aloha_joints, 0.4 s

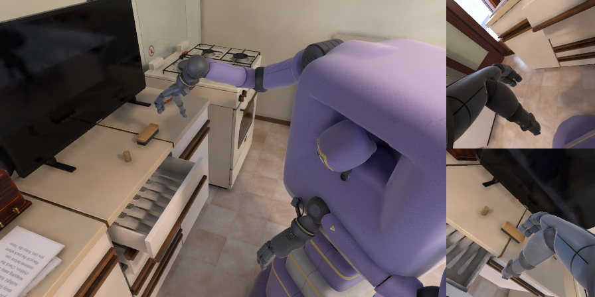R joints 0 58 18 114 33 -92 51, 412 -552 1017, -1 -1 -100, 70 -71 0, 76, tips 17 -6 106, 26 86 107, 7 86 107. L joints 21 9 -80 104 -16 -92 79, 282 -29 787, -4 0 -100, -100 0 4, 83, tips 17 11 104, 26 -92 107, 7 -92 107. Torso joints 400. Camera 621 276 1511, -35 -70 -62, -90 43 2
[0.360, 0.155, -1.393, 1.820, -0.277, -1.609, 1.378, 1.00, 0.017, 0.011, 0.104, 0.026, -0.092, 0.107, 0.007, -0.092, 0.107, -0.003, 1.007, 0.316, 1.995, 0.569, -1.602, 0.884, 0.92, 0.017, -0.006, 0.106, 0.026, 0.086, 0.107, 0.007, 0.086, 0.107, 0.400]

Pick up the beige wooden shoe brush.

[0.360, 0.155, -1.390, 1.829, -0.278, -1.616, 1.374, 1.00, 0.017, 0.011, 0.104, 0.026, -0.092, 0.107, 0.007, -0.092, 0.107, 0.022, 1.044, 0.371, 2.031, 0.627, -1.670, 0.878, 0.92, 0.017, -0.005, 0.105, 0.026, 0.086, 0.107, 0.007, 0.086, 0.107, 0.371]
